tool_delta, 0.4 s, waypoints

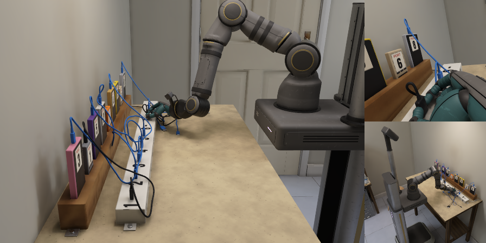R -126 382 1164, -88 48 -2, -8 -11 99, 5, tips 19 27 90, 15 50 92, 6 38 53. Base. Camera 1243, 0 33 95, 100 -1 0

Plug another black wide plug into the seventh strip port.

R499500484505500508511t494493501i499509500m499499511 B500500500
